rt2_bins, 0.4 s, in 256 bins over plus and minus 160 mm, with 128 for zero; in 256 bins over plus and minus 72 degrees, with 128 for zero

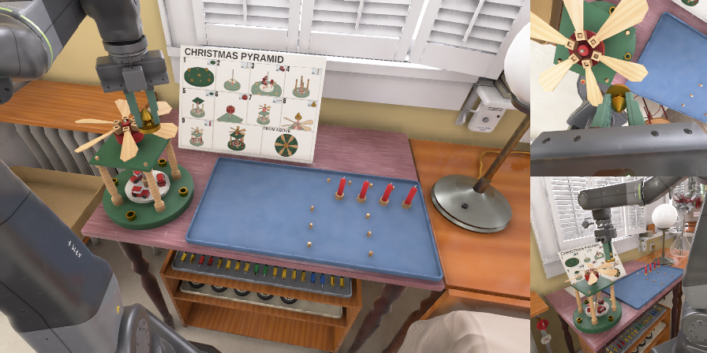R 376 194 283, -5 -5 -100, 80 -60 -1, 21. Base. Camera 61 -282 643, 60 38 -70, 54 -84 1

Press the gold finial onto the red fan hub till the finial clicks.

0 132 191 125 127 129 127 229 128 128 128
